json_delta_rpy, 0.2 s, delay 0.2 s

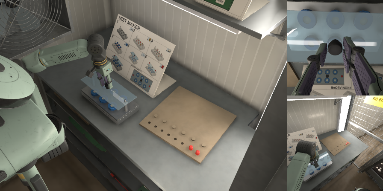R 615 123 136, 14 0 -99, -2 100 0, 31. Camera 33 -721 1074, 49 50 -71, 71 -70 0

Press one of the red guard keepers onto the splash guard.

{"arm": {"position": {"x": 0.0, "y": 0.1, "z": 8.8}, "grip": 0.34}}
